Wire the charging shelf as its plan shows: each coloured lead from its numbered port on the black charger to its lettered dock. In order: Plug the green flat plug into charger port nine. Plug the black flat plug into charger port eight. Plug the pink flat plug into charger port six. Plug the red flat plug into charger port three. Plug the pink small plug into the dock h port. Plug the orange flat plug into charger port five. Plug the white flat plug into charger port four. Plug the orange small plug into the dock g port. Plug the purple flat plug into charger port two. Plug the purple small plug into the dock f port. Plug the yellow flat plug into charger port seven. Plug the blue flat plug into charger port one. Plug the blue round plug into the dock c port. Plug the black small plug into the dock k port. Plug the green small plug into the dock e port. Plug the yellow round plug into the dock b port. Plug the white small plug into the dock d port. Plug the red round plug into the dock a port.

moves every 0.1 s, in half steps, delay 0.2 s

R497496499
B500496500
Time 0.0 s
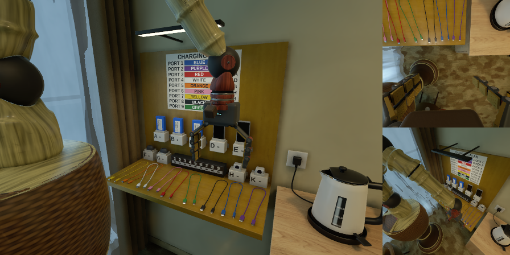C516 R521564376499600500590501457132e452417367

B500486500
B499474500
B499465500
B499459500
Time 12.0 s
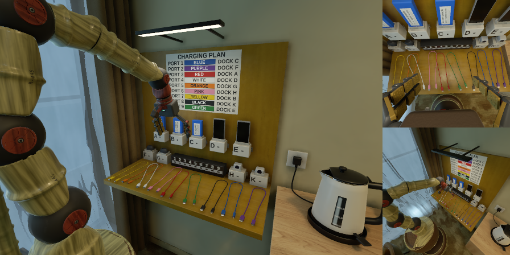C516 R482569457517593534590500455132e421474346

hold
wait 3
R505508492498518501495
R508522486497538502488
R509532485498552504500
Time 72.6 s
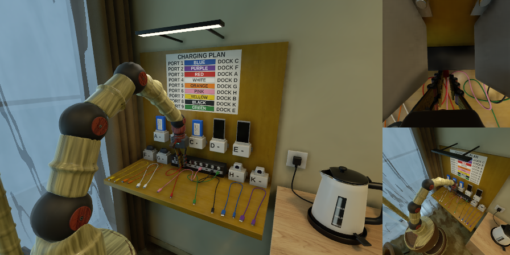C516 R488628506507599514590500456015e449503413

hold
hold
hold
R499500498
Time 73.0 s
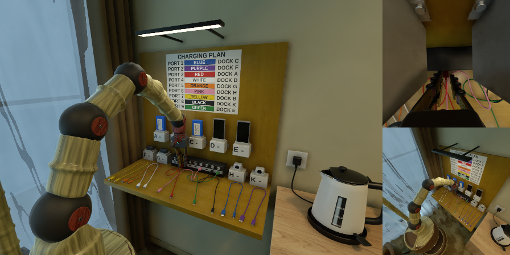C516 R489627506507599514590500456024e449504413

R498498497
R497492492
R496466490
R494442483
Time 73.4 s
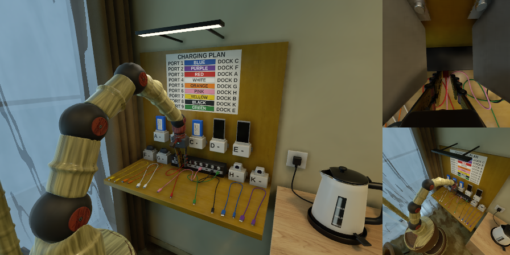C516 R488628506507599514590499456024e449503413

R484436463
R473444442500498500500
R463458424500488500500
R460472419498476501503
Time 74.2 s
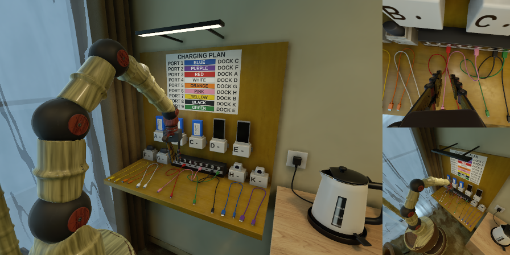C516 R478612486504599516597499477024e441488392

R487502475500440500500
R487500475500440500500
R488502477500440500500
R488502477501440502504
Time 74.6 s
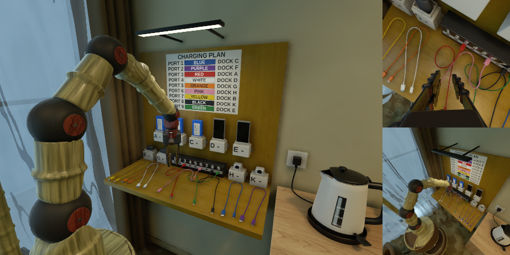C516 R475614482498599516599499517031e441488390

R489502476501440502500
R488502474500440500500
R487502475500440500500
R487502475501440502504
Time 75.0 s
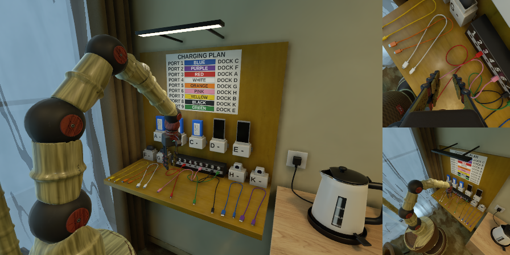C516 R473615477490598514581500558035e442488389

R488502477501440502500
R488502477500440500500
R488502477500440500500
R488502474498440501503
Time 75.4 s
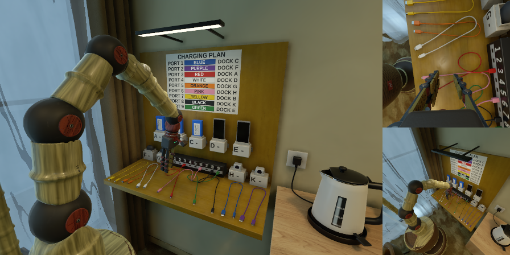C516 R469616472484598508542500591039e442488389

R488502474498440501500
R488502477501440502500
R488502477501440502500
R488502474498440501504
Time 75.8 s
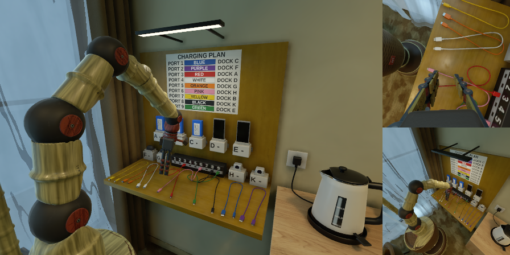C516 R467617467481598500498500600042e442489390

R487502475498440501500
R488502477498440501503
R489502476498442501500
R491506478500444500500
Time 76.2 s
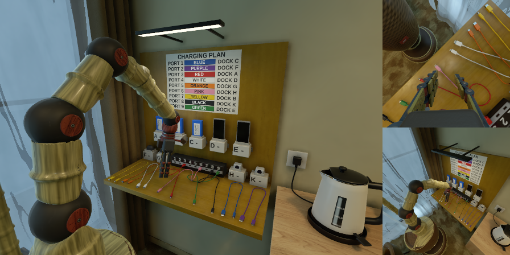C516 R464618463482598492459500591046e441489390

R492516484500452500500
R496528490498462501500
R501534497498476501500
R504532502500490500500
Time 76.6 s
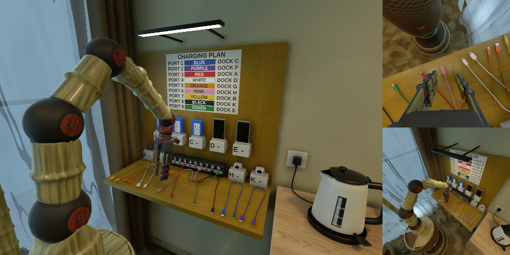C516 R462621458487598484424500565049e440490393

R503518501
R501504497
R501496497
hold
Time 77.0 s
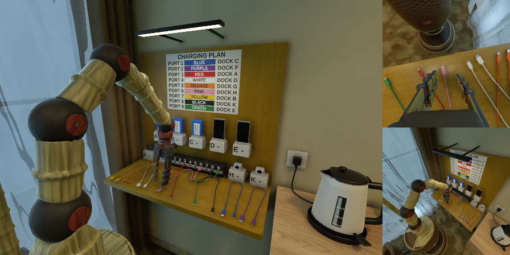C516 R462627459488598482419500558049e441492396

hold
R506514494503502498474
R509528487505502497500
R507532489
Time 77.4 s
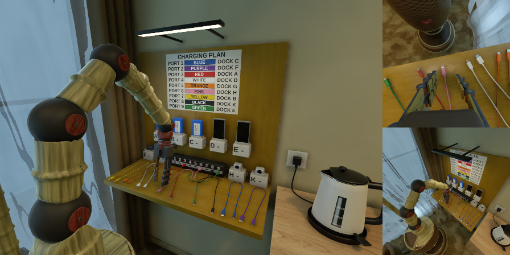C516 R462627459488598483419500559049e441492396

R505526492
R502520496502500499500
R501514497
R499508498
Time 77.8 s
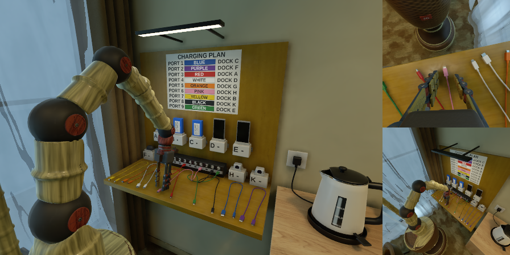C516 R463634457489598485420500559039e442494397

R496508498501500502476
R497508499499500503500
Re505502516
hold
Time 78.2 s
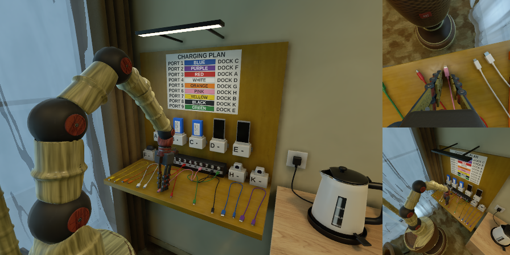C516 R464635457491599486420501560018e442495397

R494506499
hold
hold
hold
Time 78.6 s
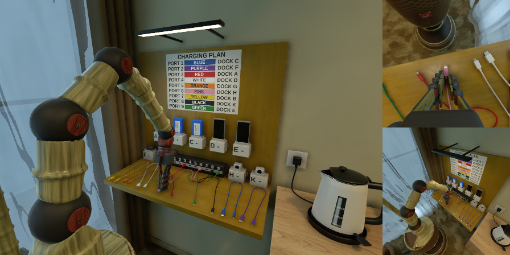C516 R464635457490598486420501560012e442494398

hold
hold
R496476498
R500448496501502502500
R516430495501516502500
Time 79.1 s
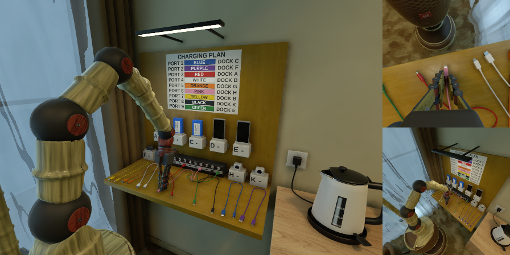C516 R464635457490598486420501560011e442494398

R535434492500534500500
R552458493498550501500
R561480492498558501500
R564490493500560500500
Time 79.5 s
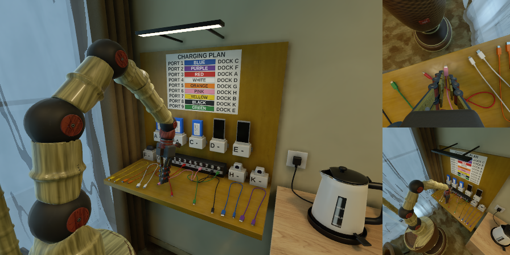C516 R468622457487598488431500573011e443489390

R564490493502562499500
R563490491500562500500
R563490491500562500500
R561490492500562500500
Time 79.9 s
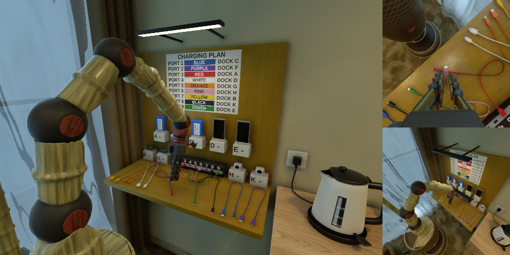C516 R482620455482598495471500596011e449490388

R561490492502562499500
R564490493501560497500
R564490493499560498500
R562490494500562500500
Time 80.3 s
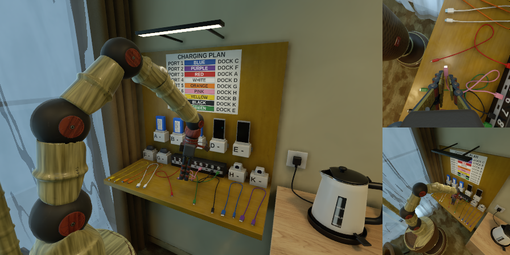C516 R494619454481598503512500599011e453490386

R562490494500562500500
R563490491500562500500
R561490492502562499500
R561490492501562497500
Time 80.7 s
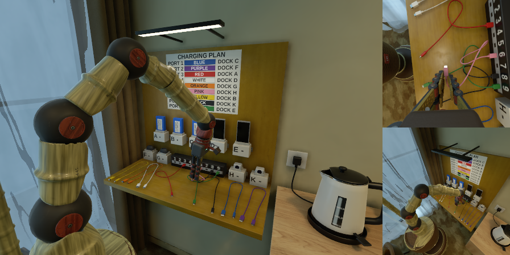C516 R508618453484598510555500583011e458491384

R561488492499560498500
R561490492500560500500
R562490494500562500500
R562490494502562499500
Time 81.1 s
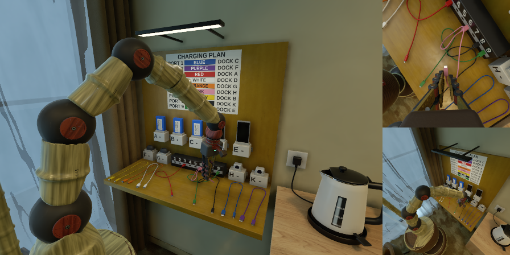C516 R523616451491598516590500545011e463492382

R561488492501562497500
R560490490499562498500
R562490494500562500500
R565494509500558500500
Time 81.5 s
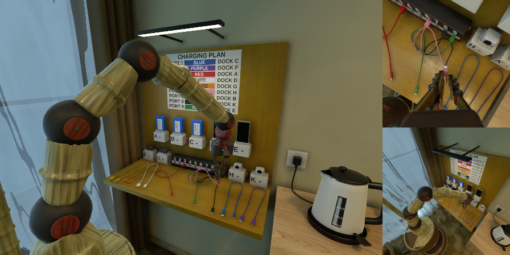C516 R536615450499598519600500505011e466492382

R565498528502550499500
R554510548501530497500
R541522561501512497500
R525540555
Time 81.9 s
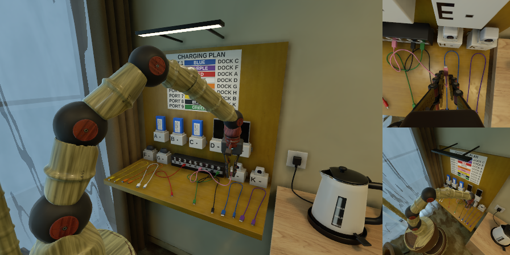C516 R550614452506598517593501463011e472496385

R513554535
R505550516
R500534507
R498518504
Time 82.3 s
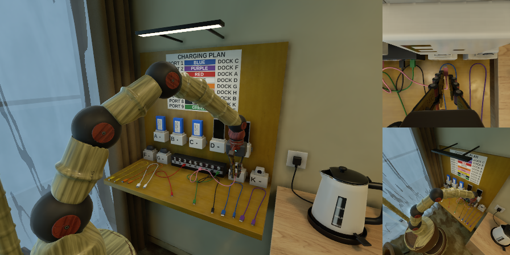C516 R557623463507598516591500458011e480505393

hold
R497498499500500500500
hold
hold
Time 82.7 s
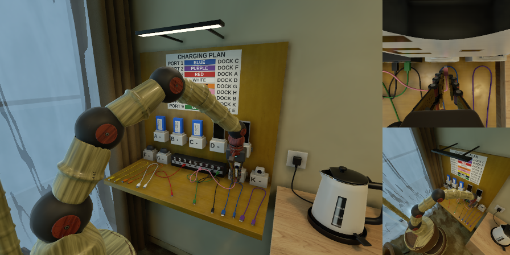C516 R558628464508598517591500458011e481508395

hold
hold
hold
R494496502
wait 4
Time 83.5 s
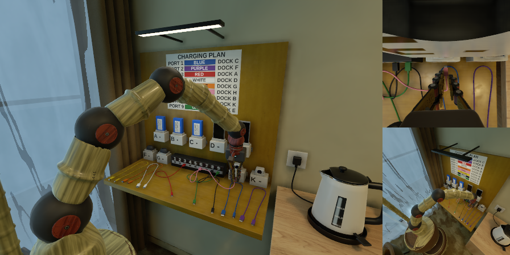C516 R558628465508598517591500458011e481508395

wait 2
R500496504498504501500
R504494507496508500500
R505496508
R502498506
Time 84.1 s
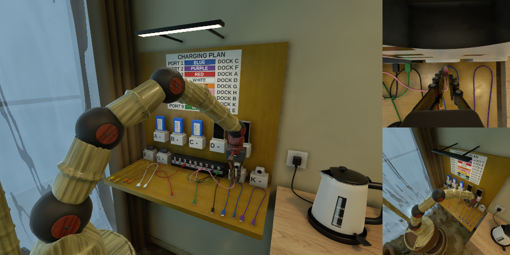C516 R558628466508599515589500455011e482509396

R500496504
R500494504500500500500
R502494506
R503494508500498500500
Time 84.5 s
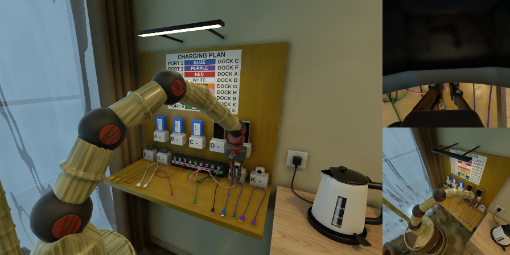C516 R559629467508599514589500455011e482510397

R504494510
R504492510
R505492511
R505490511
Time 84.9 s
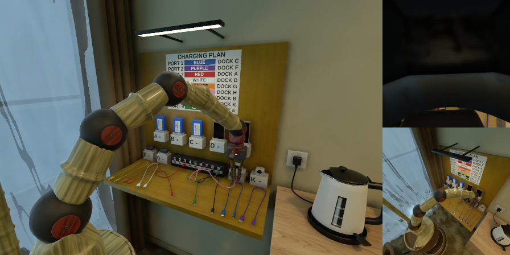C516 R559628467506599513590500455011e483511398

R505490511
R505490511
R505492511
R502496506
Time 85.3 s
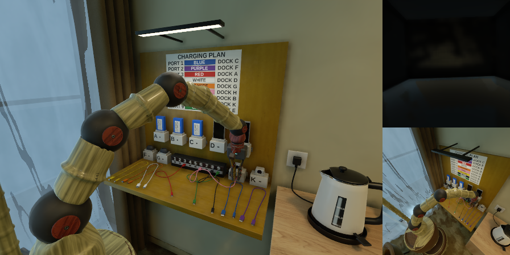C516 R560628468506599513590500456011e484512399

R498496501
R494496494503502498500
R496496493
R496496493
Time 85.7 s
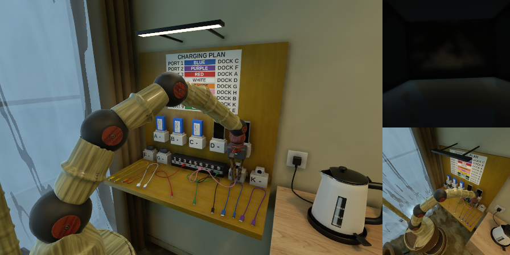C516 R560628468507599514589500455011e483511399

hold
hold
R497496499
R499496503500500500510
R499496503500500500509
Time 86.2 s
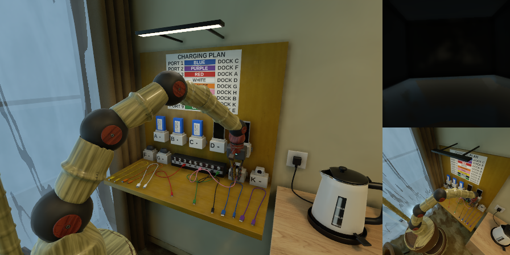C516 R560628468507599515589500455011e483511398

hold
hold
hold
hold
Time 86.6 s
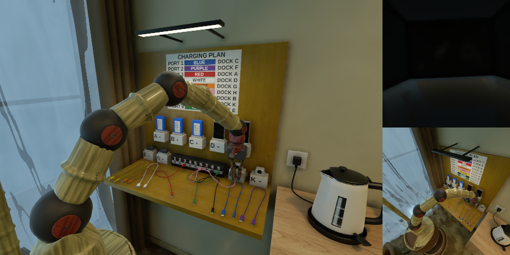C516 R560628468507599514589500455011e483511399

hold
hold
R497490495
R494466490
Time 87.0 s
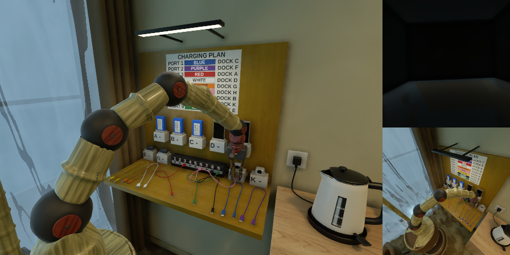C516 R560628469507599514589500455020e483511399

R489442483
R480434465
R467444445500498500500
R448460433500490500500
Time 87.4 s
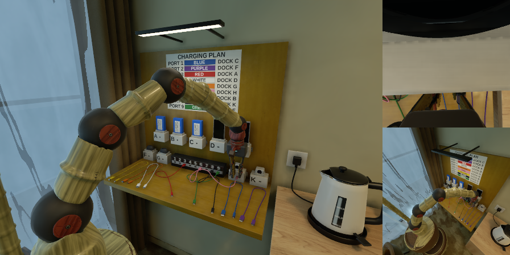C516 R559622467507599514589500455020e481507396

R428474439498480501503
R410486467498462501500
R401496497498446501505
R396502516498440501500
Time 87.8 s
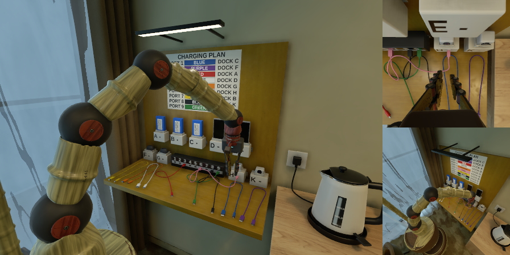C516 R546613453506599516594500465020e468494384

R397504520498440501500
R398502522498438501503
R397502520498438501505
R397502520501438502500
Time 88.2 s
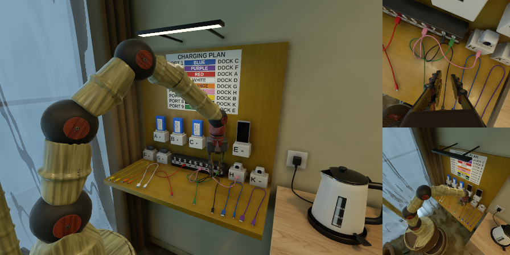C516 R525614456499599516600499508026e459490383

R397502520501438502500
R399502519499440503500
R400502521499440503505
R400504521501438502500
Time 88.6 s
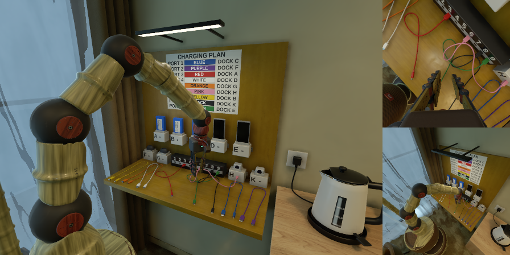C516 R503615461492599514586499552030e451488384

R399502519501438502504
R399502519501440502500
R400502518499440503500
R400502518499438503500
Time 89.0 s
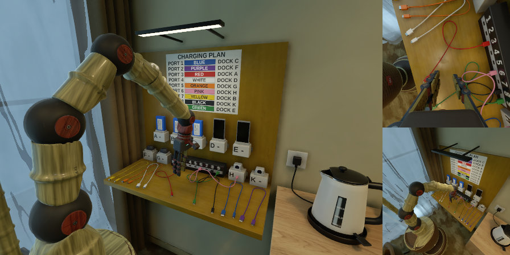C516 R484616465487599510559500581038e446488385

R400502518501438502504
R400504518501440502500
R400502518499440503504
R401502520499440503500
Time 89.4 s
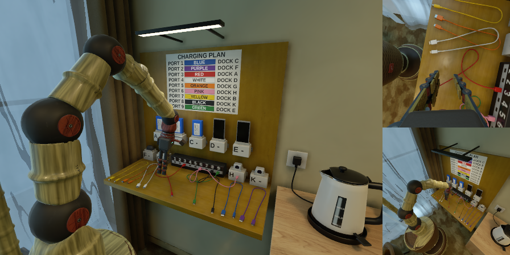C516 R463617469484599503517500599041e439488389

R403502519499440503500
R402502517499440503500
R402502517501440502504
R405504518501442502500
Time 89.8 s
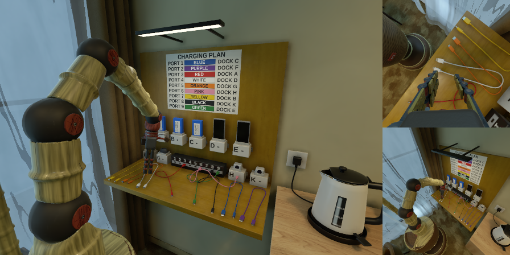C516 R438618474484599493466501594045e430490395

R409506517499444503500
R424516518499452503500
R444528516501464502500
R471532511502480503500
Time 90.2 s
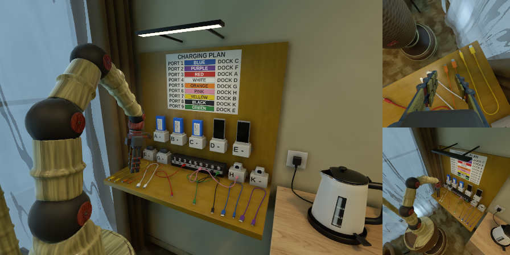C516 R418620478489598486430502571049e422493402

R493530507502492503500
R502518503501498502500
hold
hold
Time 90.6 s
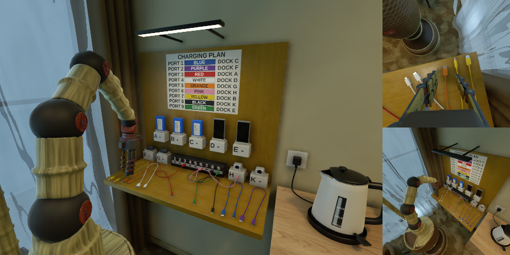C516 R413627481490598485420501561049e421497407

R501496497
hold
hold
hold
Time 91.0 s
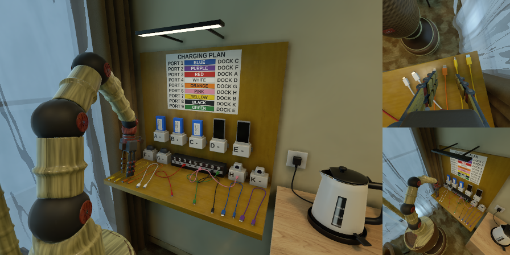C516 R413628481489598485421501561049e421497407

hold
hold
R504496495
hold
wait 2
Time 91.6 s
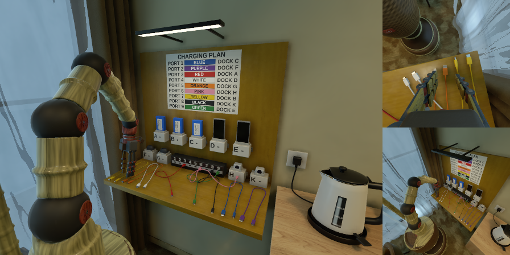C516 R413628481489598485421501561049e421496407

R504512495500498500481
R507524493500498500477
R506518494
hold
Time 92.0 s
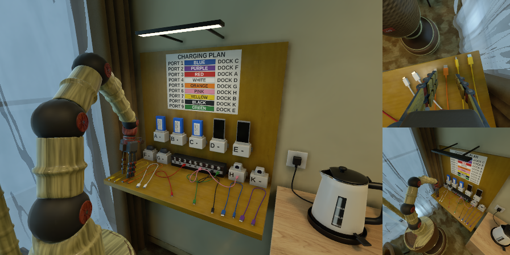C516 R414631480490598485420501560049e421498408

hold
hold
R502498496
R501500497
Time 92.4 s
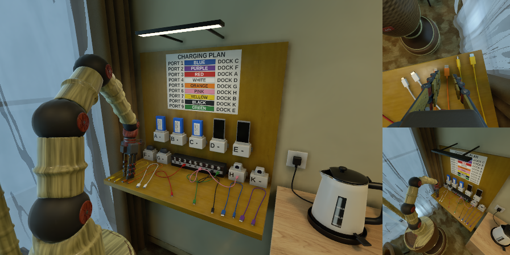C516 R414631480490598485420501560026e421498408

R501508497
R501516497
R501520497
R502516499
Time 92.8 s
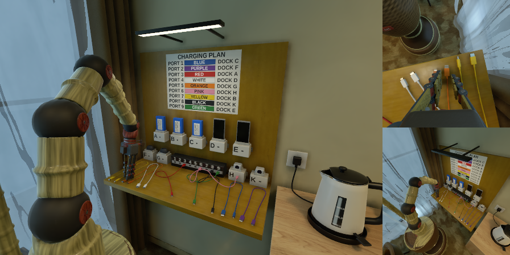C516 R414634480490598485420501560026e421499409

R502508499
R502508499501498502475
hold
R502508499501500502500
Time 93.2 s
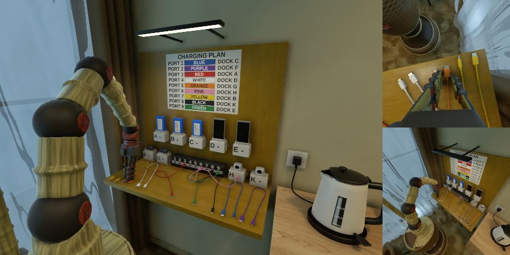C516 R414635480490598485420501560026e421499410

hold
R498506501
hold
hold
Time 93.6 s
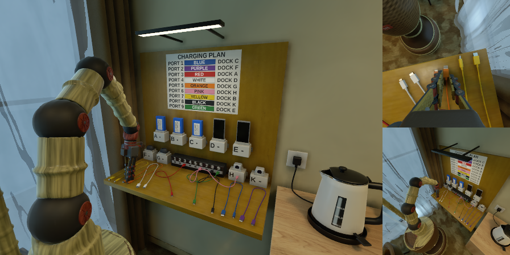C516 R415635480490598485420501560016e421500410

hold
hold
hold
R499476498
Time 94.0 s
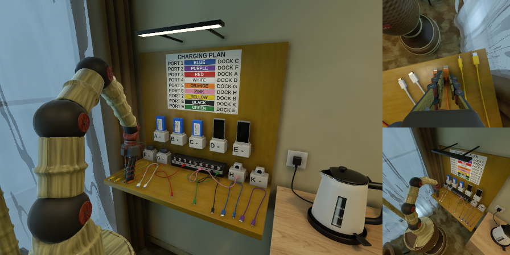C516 R414635480490598485420501560015e421500410

R501448497501502502500
R517430497501516502500
R533434493500534500500
R547454496500548500500
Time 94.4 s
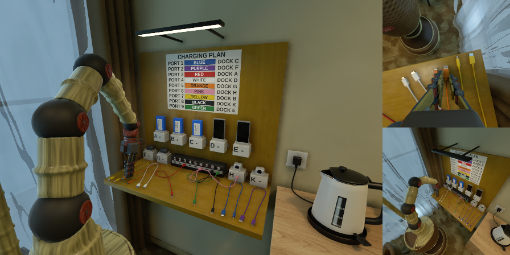C516 R415627480489598486423500564015e422496405

R554478496500556500500
R557492497498560501500
R559490496500562500500
R559488496500562500500
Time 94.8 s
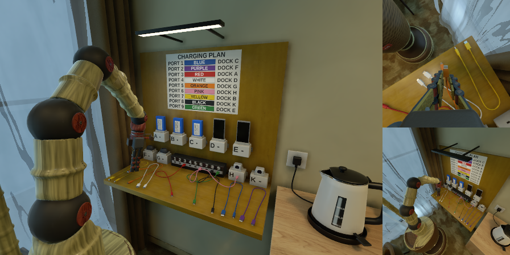C516 R425621480484598491449500586015e426493401

R559488496500562500500
R559490496500560500500
R559490496501560497500
R559490496501562497500
